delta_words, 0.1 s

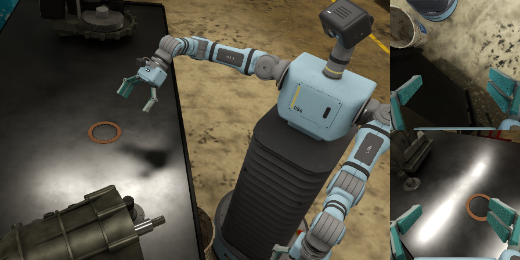R -121 717 899, -47 68 -56, -68 12 72, 120. L 383 865 413, 0 100 0, 80 0 -61, 120. Camera 883, 8 67 74, 99 -13 0

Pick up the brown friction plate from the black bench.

R left 57 down 60 away 14 cw 6 tipleft 10 L right 0 tipaway 0
